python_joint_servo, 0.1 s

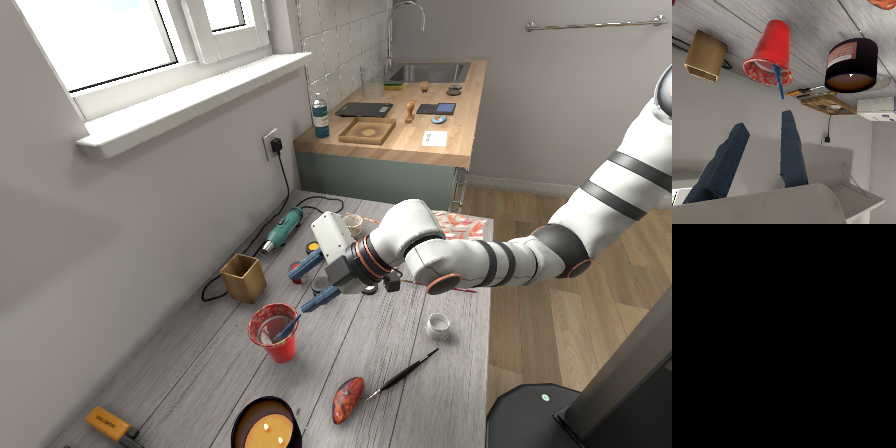R joints 21 7 94 -10 -67 -12, 584 -308 944, 73 -25 -64, -3 92 -40, 50. Torso joints 794. Camera 632 22 1345, -25 -76 -60, -92 38 -9
arm.servo_j([0.367, 0.116, 1.633, -0.168, -1.164, -0.202])
arm.gripper.move(0.050)
torso.move(0.794)

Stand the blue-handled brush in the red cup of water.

arm.servo_j([0.372, 0.113, 1.729, -0.166, -1.269, -0.225])
arm.gripper.move(0.052)
